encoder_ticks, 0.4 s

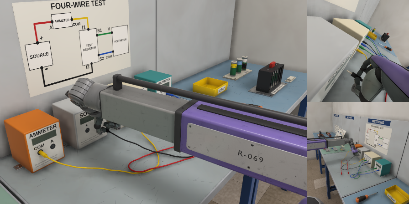R joints 18 90 202 -38 -85 101, 700 -336 52, 17 -7 -98, -40 -91 0, 0, tips 19 37 105, 20 55 103, 7 32 70, -8 28 64, -17 31 56. Torso joints 628. Base. Camera 304 426 532, 26 -88 -40, -96 -28 0
2257,3071,202,1618,1081,3194,0,19,37,105,20,55,103,7,32,70,-8,28,64,-17,31,56,628,0,0,2048

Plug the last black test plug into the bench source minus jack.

2256,3071,215,1617,1077,3198,0,21,59,86,24,34,84,7,32,70,-8,28,63,-16,30,57,628,0,0,2048
